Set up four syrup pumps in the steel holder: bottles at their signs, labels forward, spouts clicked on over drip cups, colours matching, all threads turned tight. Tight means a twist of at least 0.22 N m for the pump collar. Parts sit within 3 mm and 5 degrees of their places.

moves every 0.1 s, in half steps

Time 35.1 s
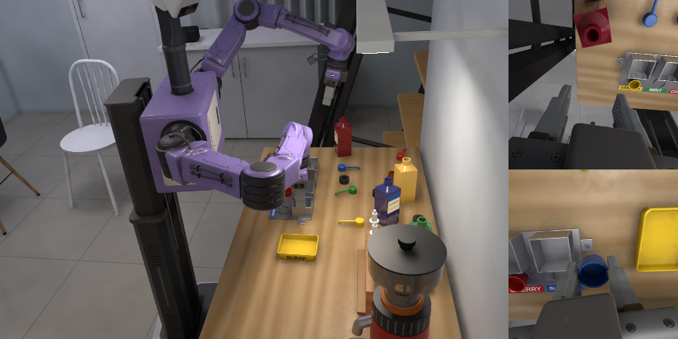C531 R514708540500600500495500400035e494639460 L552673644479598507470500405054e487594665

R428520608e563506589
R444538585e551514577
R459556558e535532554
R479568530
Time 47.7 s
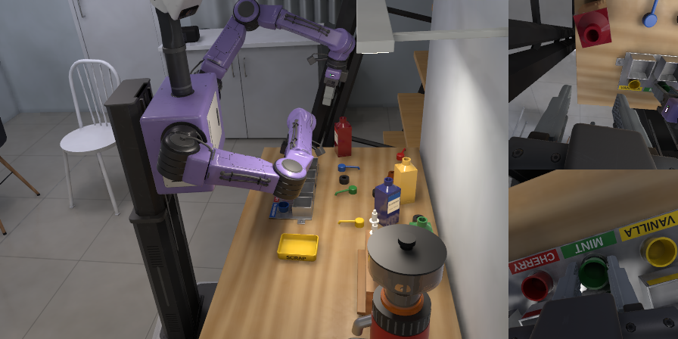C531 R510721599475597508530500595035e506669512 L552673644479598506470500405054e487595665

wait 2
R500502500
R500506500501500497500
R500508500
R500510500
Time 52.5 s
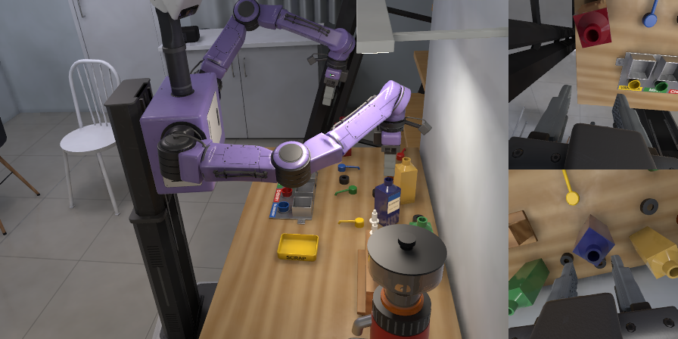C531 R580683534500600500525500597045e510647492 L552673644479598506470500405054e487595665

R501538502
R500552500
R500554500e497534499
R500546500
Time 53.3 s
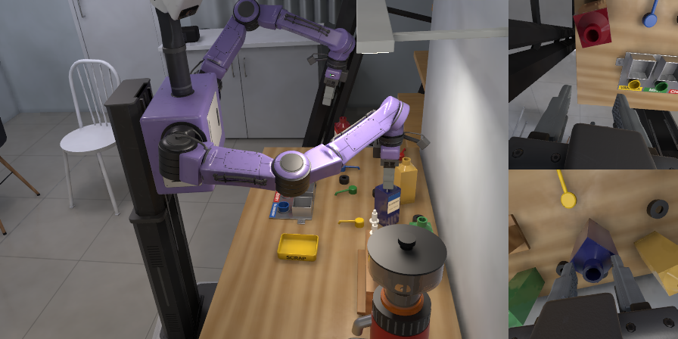C531 R580694534500600500526500597039e509653492 L552673644479598506470500405054e487595665

R500502500500500500461
hold
R498498501500502500500
R496482502500508500500
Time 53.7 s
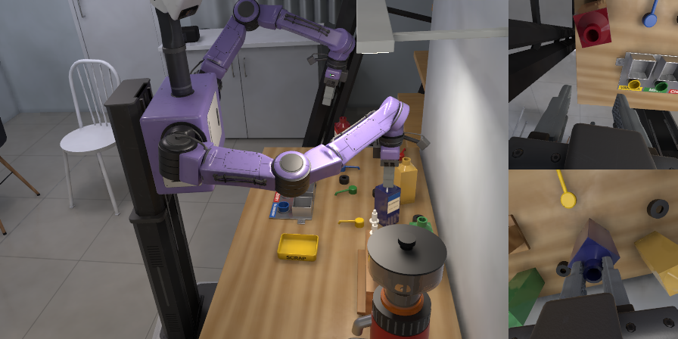C531 R580694534500600500526500596024e509653492 L552673644479598507470500405054e487595665

R488464503500516500500
R469450510500540500500
R444446518500564500500e492472461
R421448525500586500500
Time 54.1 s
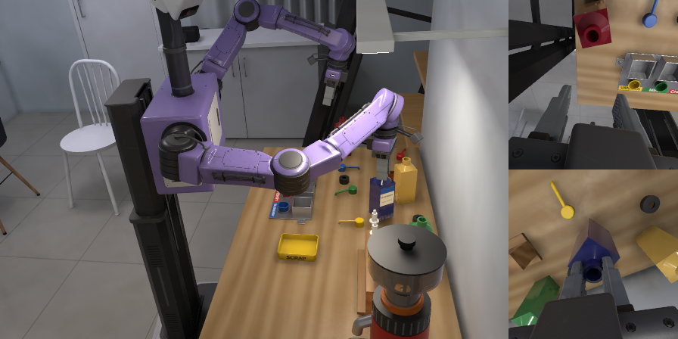C531 R575687536500600500548500588024e509650488 L552673644479598506470500405054e487595665

R409454529500598500500
R399464531500606500500e481456443
R394474534501610502500
R390480535501612502500
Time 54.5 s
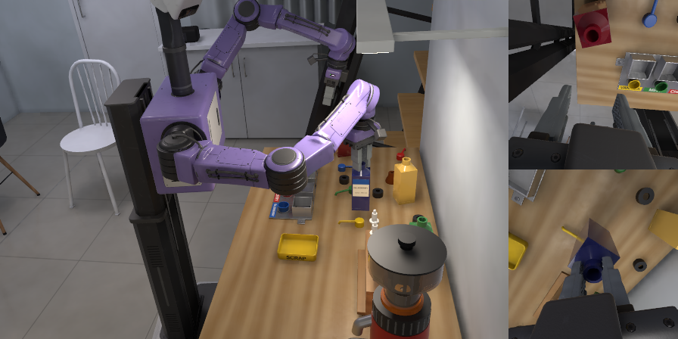C531 R559682541501600500588500547024e506643479 L552673644479598506470500405054e487594665

R390484535501612502500e480446463
R390490535501612502500e481448469
R390492534500612500500e478444473
R390494534500612500500e480442481
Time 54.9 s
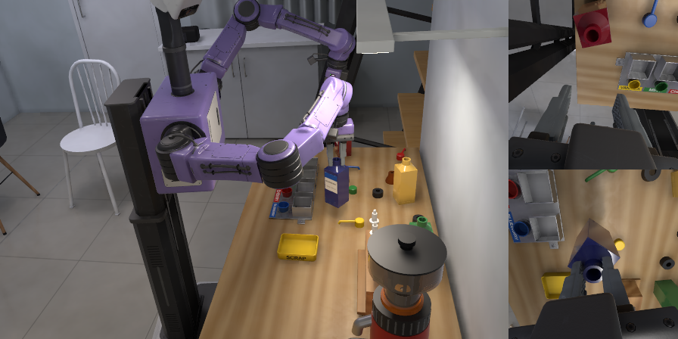C531 R542681546501600500599499488024e502635473 L552673644479598506470500405054e487594665

R390496534500612500500e480440487
R392496535501610502500e483444493
R396498533501606502500
R413498527501590502500
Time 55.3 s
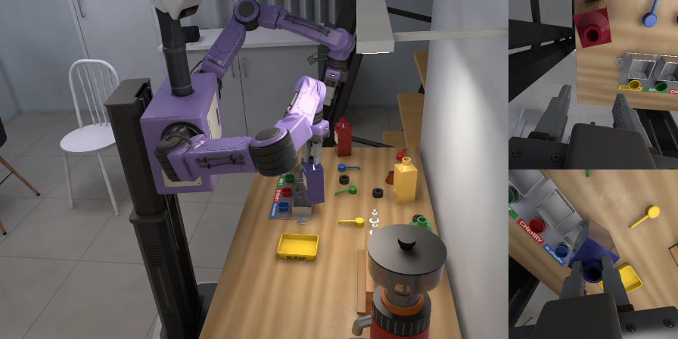C531 R527681551500600500580500440024e499626472 L552673644479598506470500405054e487594665

R433498522501570502500
R458498514500544500500
hold
hold
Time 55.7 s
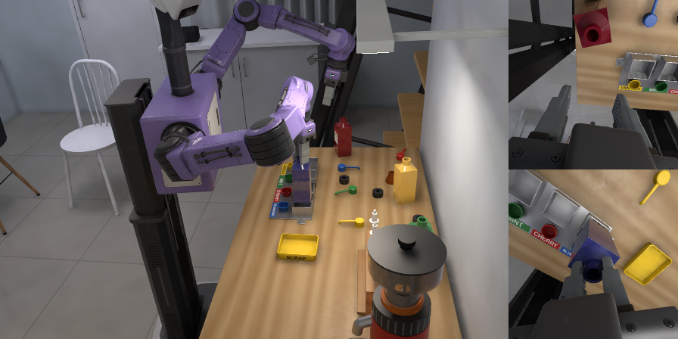C531 R519681554500600500557500418024e498620472 L552673644479598506470500405054e487594665

hold
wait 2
R498506501
R496514502e504514500
R496522500
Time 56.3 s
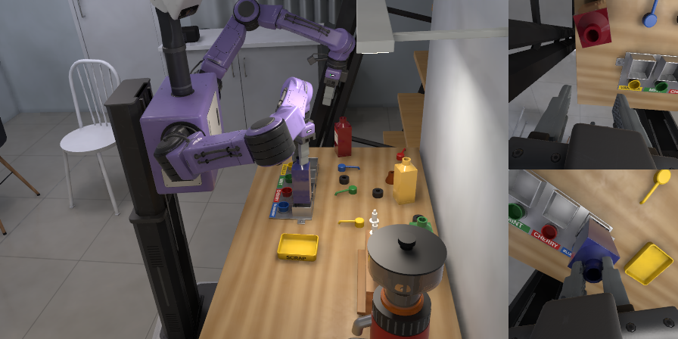C531 R518682554500600500557500418024e498620472 L552673644479598506470500405054e487595665

R497524499
R500526500
R500526500
R498520501
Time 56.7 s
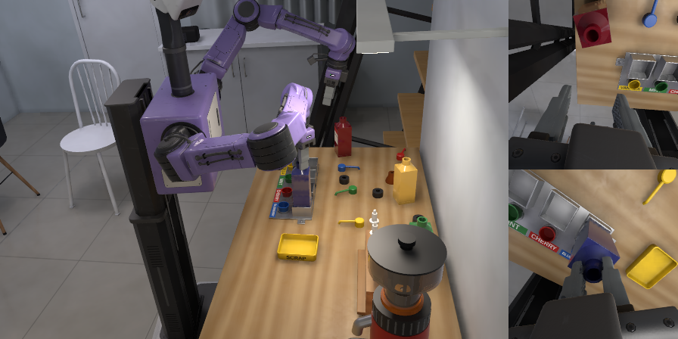C531 R518686554500600500557500418024e499623472 L552673644479598507470500405054e487595665

hold
hold
hold
hold
R499508498501500502500
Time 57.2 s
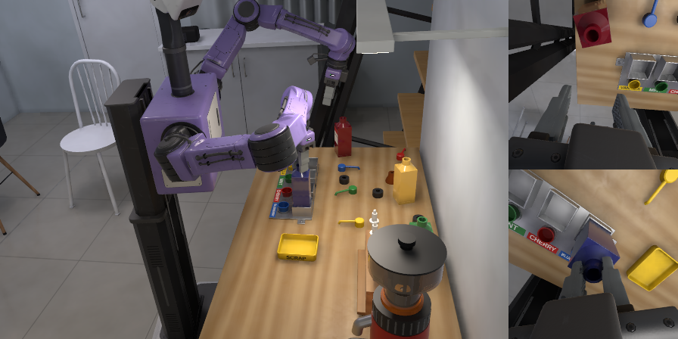C531 R518688554500600500557500418024e499624473 L552673644479598507470500405054e487595665

R501520497
R501526497501502502500
R501526497
R500520500e505520497
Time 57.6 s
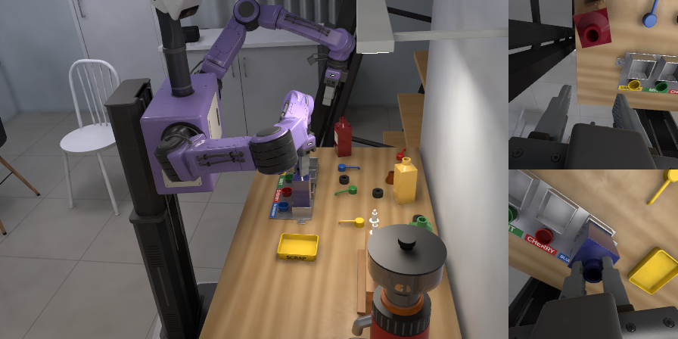C531 R518691554499600500556501417024e500625472 L552673644479598507470500405054e487595665

R500516500500500500522e504514498
R498508501e503508501
hold
hold
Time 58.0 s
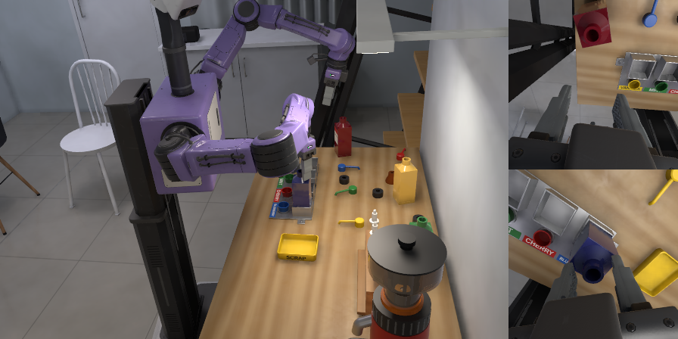C531 R518693554499600501556501417046e500627472 L552673644479598506470500405054e487595665

R500498500
R504480500502500499500
R516464501501502497500
R550458502505504493500e497490499
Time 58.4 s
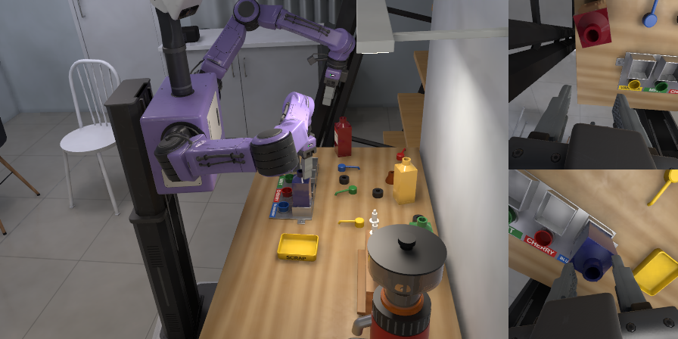C531 R519691554500600501556501417046e500626472 L552673644479598506470500405054e487595665

R587462505507506488500e503500507
R621470506510508484500e510512511
R641476507511510481500e514514520
R652478506512512479500e519520526
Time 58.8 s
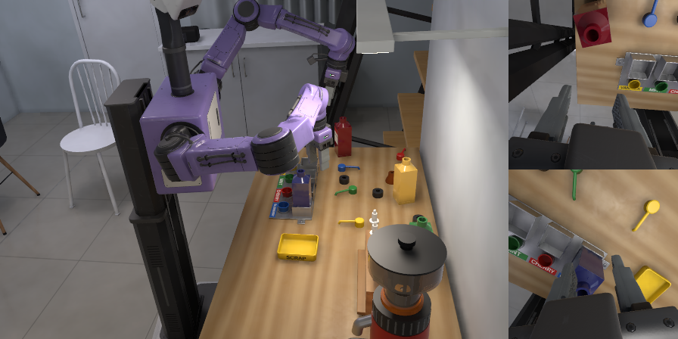C531 R535686555507600505553501415046e501627474 L552673644479598507470500405054e487595665

R656480506512512479500e523522533
R657480508511512477500e523520538
R657482508511512477500e525520546
R659482507510512475500e525522552
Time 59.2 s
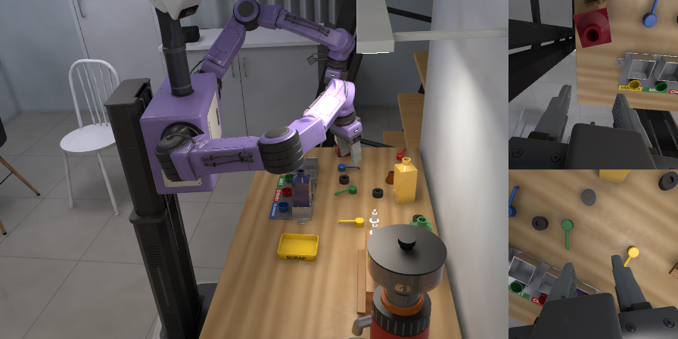C531 R560682556518598511547501412046e504630480 L552673644479598507470500405054e487595665

R659484507510512475500e527526560
R659488507510512475500
R652496506510512475500
R626508508509510478500
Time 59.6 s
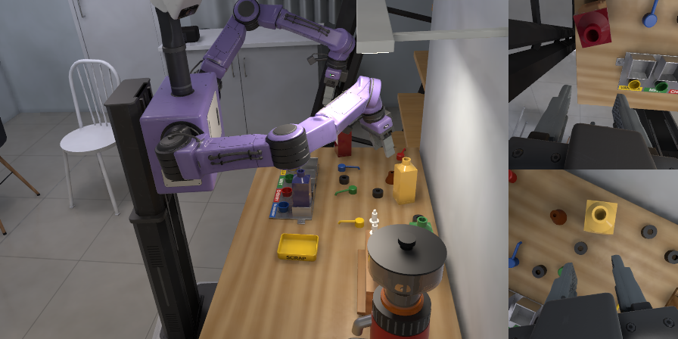C531 R582680557529595514542500409046e509633491 L552673644479598507470500405054e487594665

R595518507506508481500
R556518506
hold
R512504501
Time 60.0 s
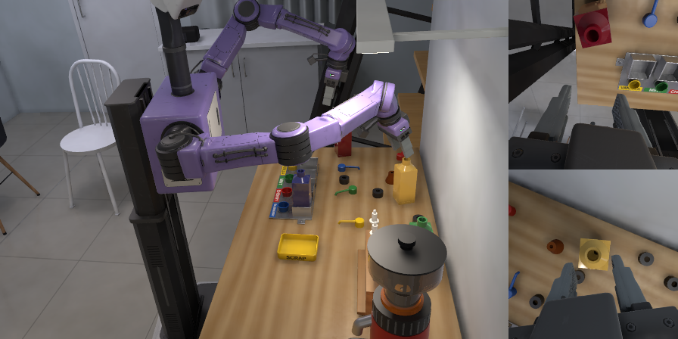C531 R597683559538591516538500408046e510636498 L552673644479598507470500405054e487594665

hold
hold
hold
R507516505e499516507
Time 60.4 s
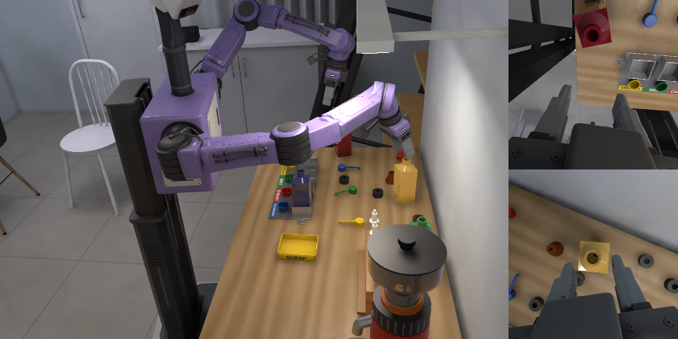C531 R598683559539591516538500408046e510636498 L552673644479598506470500405054e487594665

R513532509e502526519
R519546511
R520546508
R515540508
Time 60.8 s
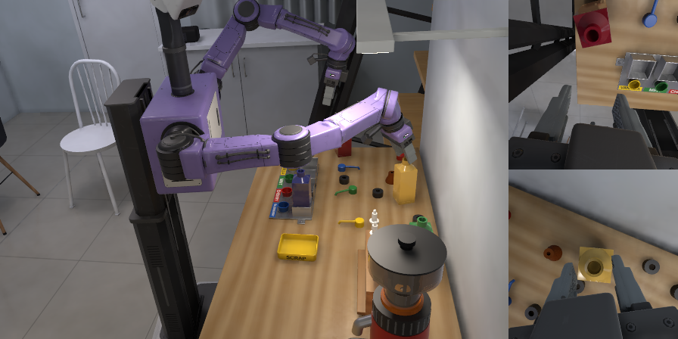C531 R601690560539591516538500408046e511640502 L552673644479598506470500405054e487595665

R512528505
R506516504
R504508500500500500460
R503504501500500500460
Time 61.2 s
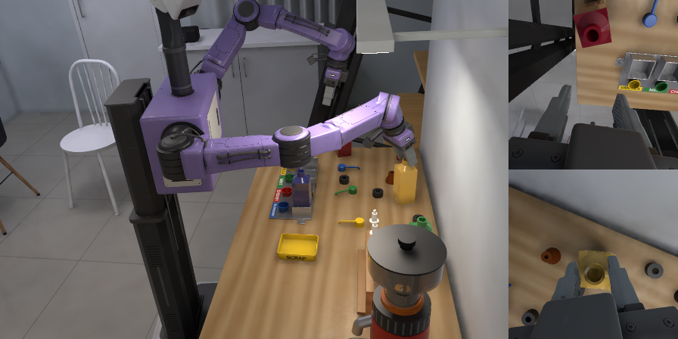C531 R602693561539591516538500408024e511642504 L552673644479598507470500405054e487595665

R500502500500500500463
hold
R498498501
R489482501500496500500
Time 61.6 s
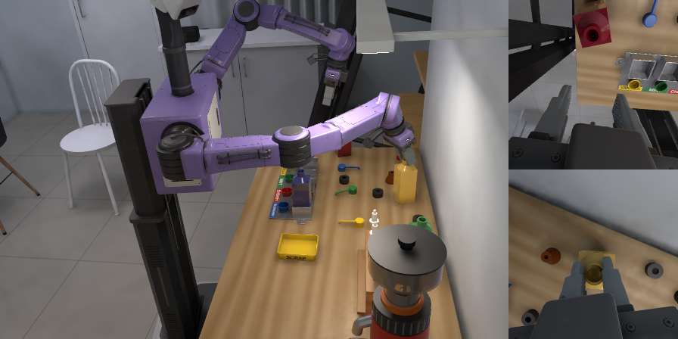C531 R602693561539591516538500408024e511642504 L552673644479598507470500405054e487595665

R476466505500492500500
R453450523502480499500
R430448548502466499500e496482460
R408448571502454499500e497486466
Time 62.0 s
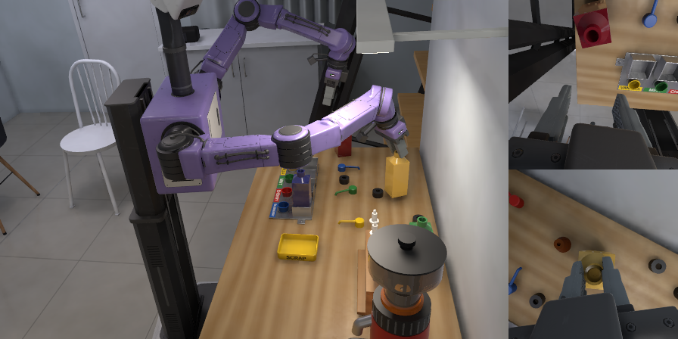C531 R594686565537591521549500413024e511639499 L552673644479598507470500405054e487594665

R396456588500446500500e495490476
R387464597500442500500e498494487
R383472602500438500500
R381478602500438500500
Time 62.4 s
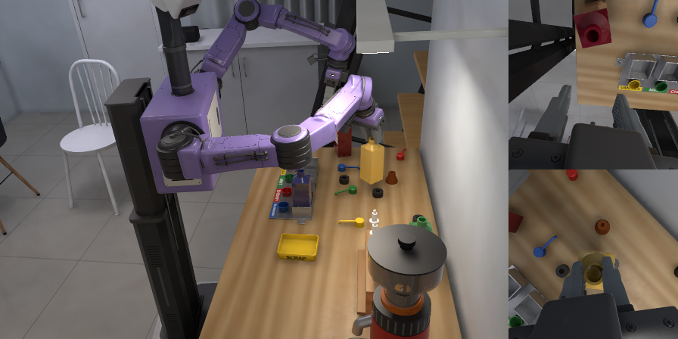C531 R577681580528591531574500433024e510637496 L552673644479598506470500405054e487594665

R378484602500438500500e501502515
R378490602502438499500e504508522
R378494602502438499500e506510535
R378494602500438500500e504508540
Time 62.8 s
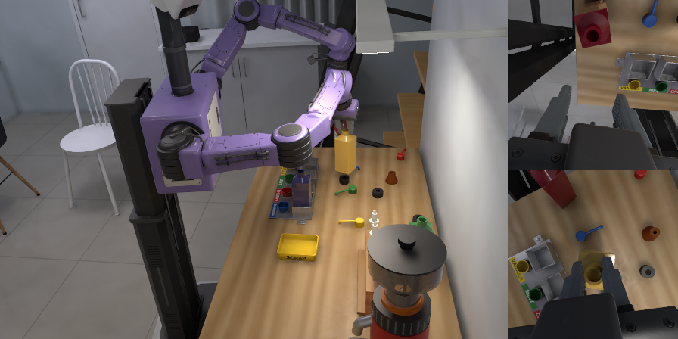C531 R560679594518591538590500457024e511638499 L552673644479598506470500405054e487594665

R377498600500438500500e504514549
R379496599500438500500e503512556
R384496594500442500500e500510560
R401496579500450500500e498508556
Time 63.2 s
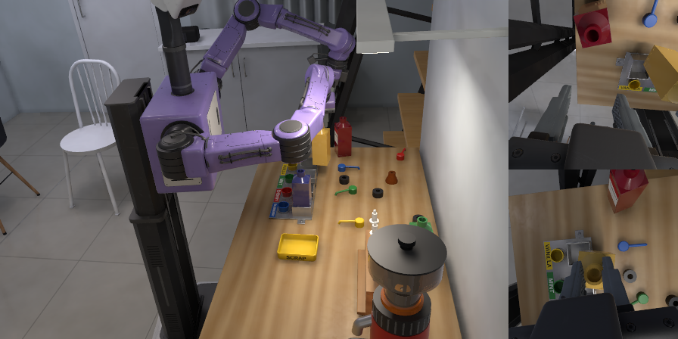C531 R538679612503591542600500494024e511640508 L552673644479598507470500405054e487594665

R421498561501462502500e498510546
R451496537503476501500
hold
hold
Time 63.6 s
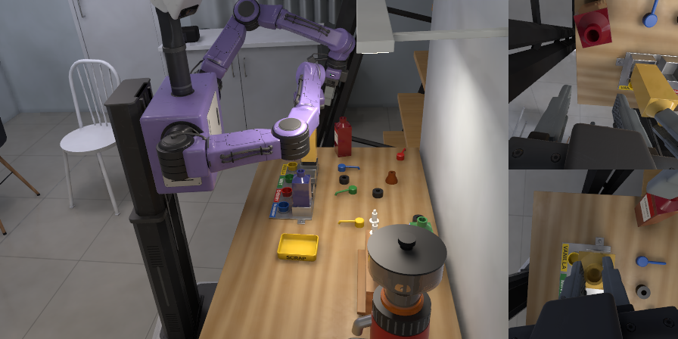C531 R530679618497591542600500507024e511641514 L552673644479598506470500405054e487594665

R498498501500498500500
hold
hold
hold
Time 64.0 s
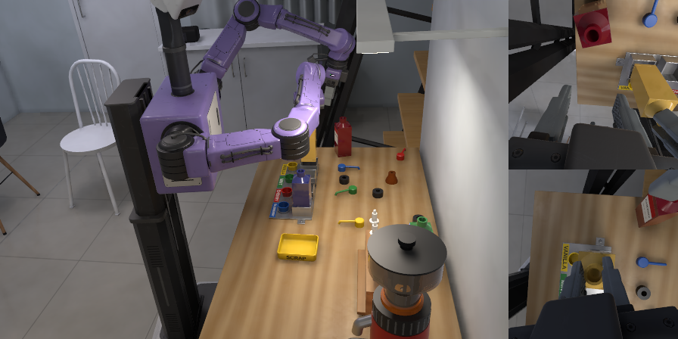C531 R530679618496591542600500508024e511641515 L552673644479598506470500405054e487594665

R499504498
R498512496
R498518496
R499522498
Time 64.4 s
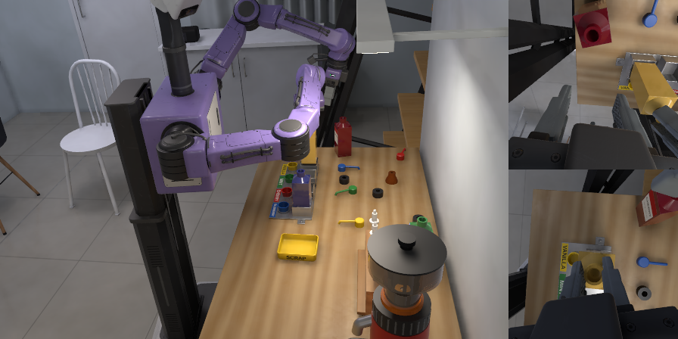C531 R530682618497591542600500508024e511642514 L552673644479598506470500405054e487594665

R499526498
R499526498
R499520498
hold
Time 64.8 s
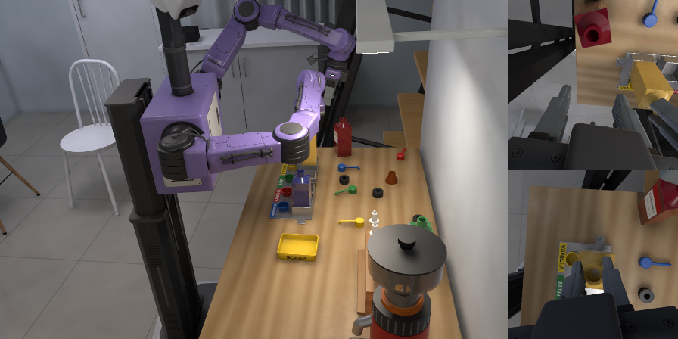C531 R530686618497591542600500508024e511644514 L552673644479598506470500405054e487594665

hold
hold
hold
R498508501
R496520502
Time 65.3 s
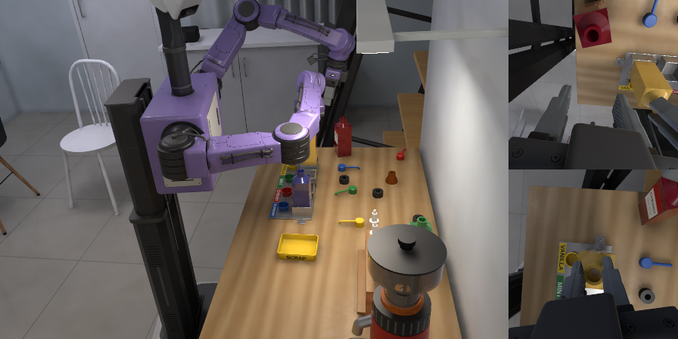C531 R530687618497591542600500508024e511644514 L552673644479598506470500405054e487594665

R496526502e500520504
R498526501497500499500
R498520501
R500514500500500500522
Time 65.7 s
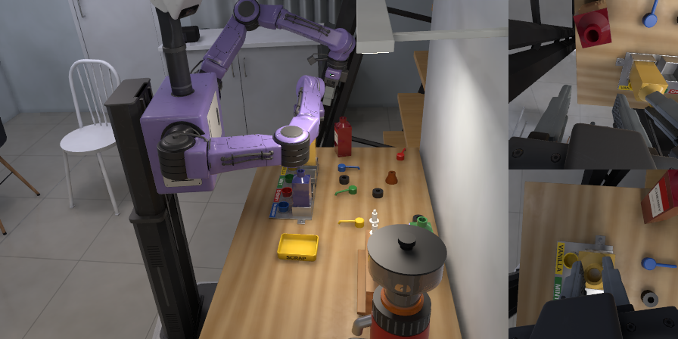C531 R530691619497591541600500508024e511646514 L552673644479598506470500405054e487594665

R499508498500500500500
hold
hold
R501498497
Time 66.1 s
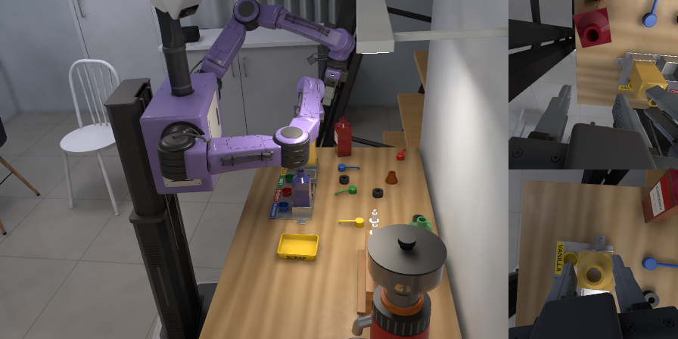C531 R530692618497591541600500508046e511647514 L552673644479598507470500405054e487594665

R501482488
R505466473500502500500
R518462445500504500500
R532470415497508499500e501486428
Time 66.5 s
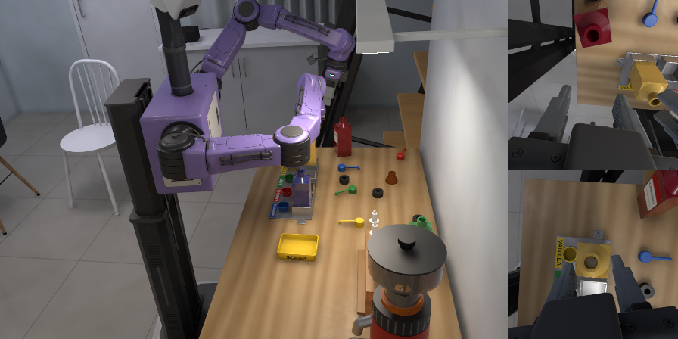C531 R531687613497591541600500507046e511645511 L551673644479598506470500405054e487594665

R545482391496510500500e496492411
R551490377496512500500e492498406
R557492370494512501500e488496401
R558496367494512501500e482498404
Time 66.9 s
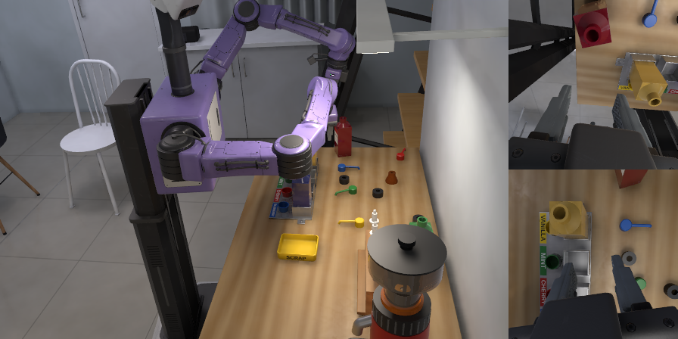C531 R540685594500592539600500500046e510644496 L552673644479598506470500405054e487595665

R557496366494512501500e478498409
R557498366494514501500e473500413
R557496366494514501500e471500418
R557498366494514501500e470500425
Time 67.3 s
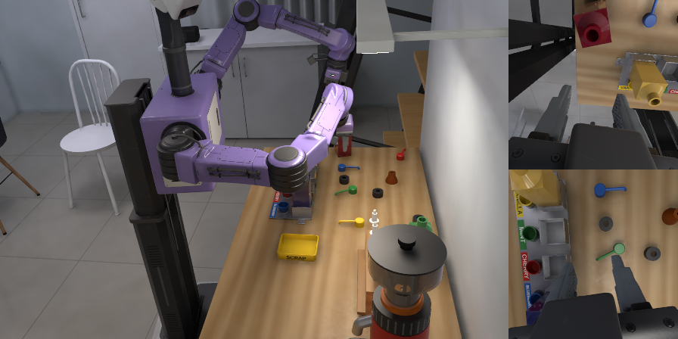C531 R549685573503593537600500493046e507644482 L552673644479598506470500405054e487595665

R559498365494514501500e469498431
R557496366496514502500e469498437
R559496365496514500500e468498444
R557496366496512500500e471498450
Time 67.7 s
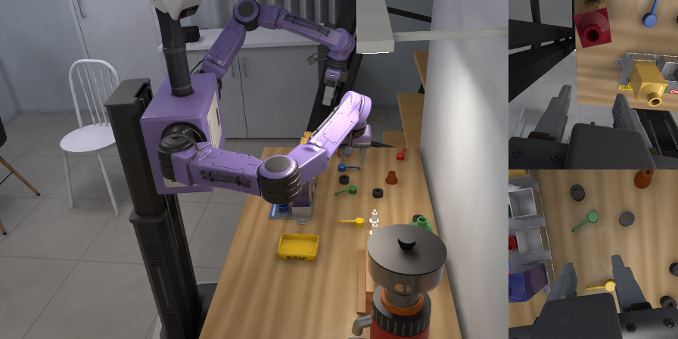C531 R559684551505594534599500485046e502644471 L552673644479598506470500405054e487595665

R557498366494512501500e473498458
R558498367495512503500e476498465
R558498367495514503500e480498472
R557498366494514501500e481500476
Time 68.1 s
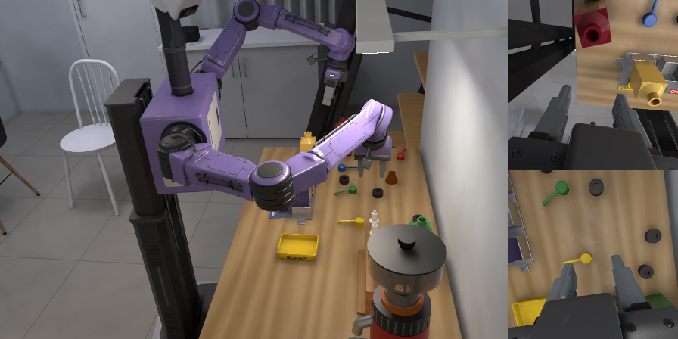C531 R567684533506595532598500479046e497643465 L552673644479598506470500405054e487594665

R557498366494514501500
R557496366494514501500
R557496366494514501500
R557496366496514500500e504498503
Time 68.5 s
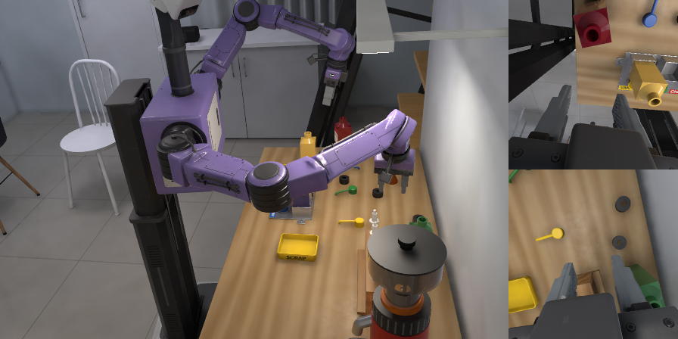C531 R578683508508596528596500471046e496642463 L552673644479598506470500405054e487595665

R556496368494514501500
R555498371494514501500
R548498388496512500500
R539498410496508500500
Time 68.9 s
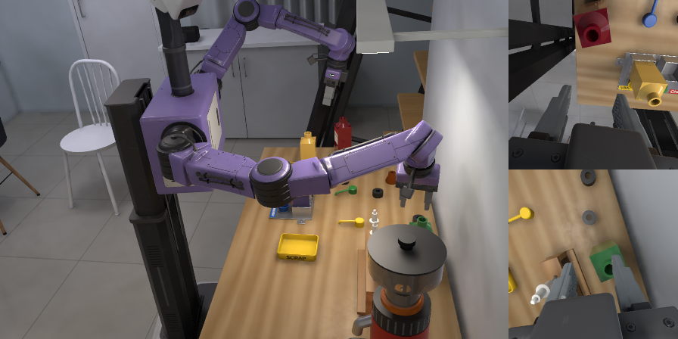C531 R586683488509596525593500464046e498641466 L552673644479598507470500405054e487594665

R524498444
hold
hold
R501500497500502500500
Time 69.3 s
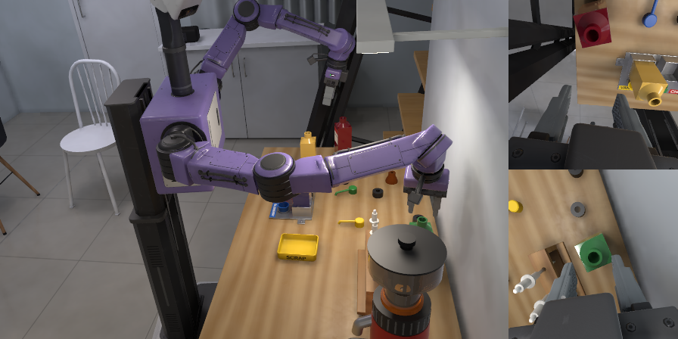C531 R589683483510597524593500463046e500640469 L552673644479598507470500405054e487594665

R500500500500502500500
R500500500
R501510502
R503526507
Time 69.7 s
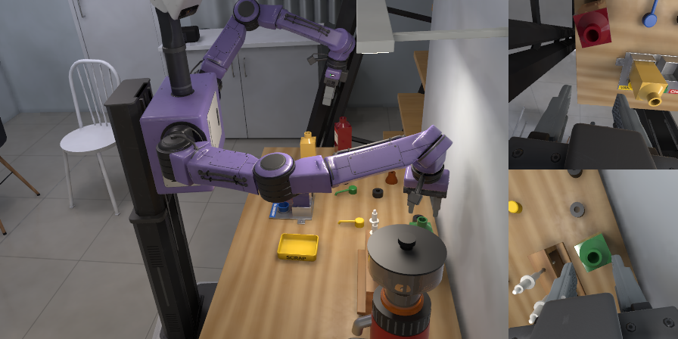C531 R589683483510597524593500462046e500640468 L552673644479598507470500405054e487594665

R505542511
R506550513
R505548511
R503538510e502522504
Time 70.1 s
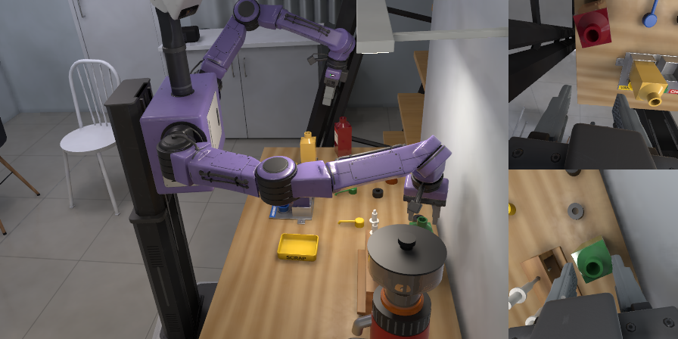C531 R590691485510597524593500462046e500643469 L552673644479598507470500405054e487594665

R502522508
R500512504
R501506502500500500460
R500502500500500500460
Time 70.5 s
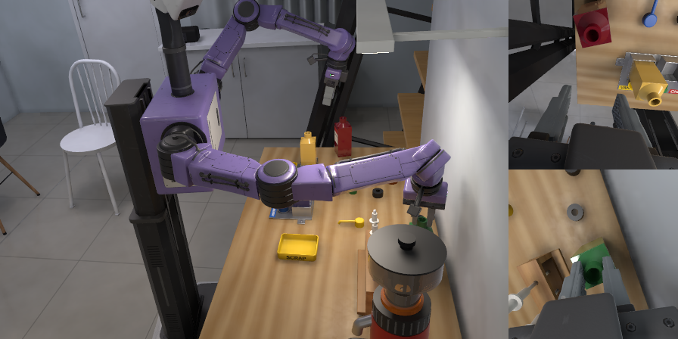C531 R590693486510597524593500462024e501645469 L552673644479598506470500405054e487595665

R500500500500500500475
hold
R497492504500502500500
R495474509500506500500
R484458532500514500500
